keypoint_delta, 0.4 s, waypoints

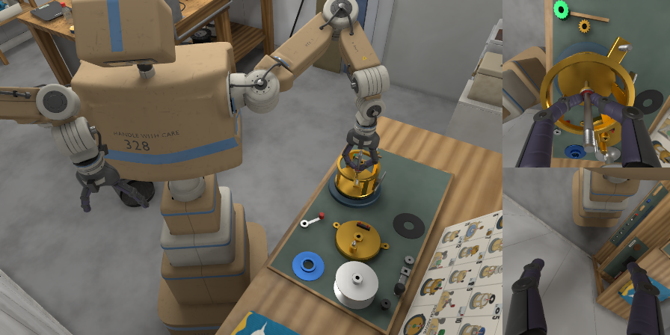R -399 714 550, 0 100 0, 100 0 2, 126, tips 0 -74 146, 0 74 147. L 263 878 784, -1 100 -5, 92 -1 -39, 9, tips 0 13 143, 0 -13 144. Base. Camera 999, -6 74 67, 100 8 0

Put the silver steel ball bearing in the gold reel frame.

R501500500 L500508501491500503508500496t500475486i500538474 B500500500
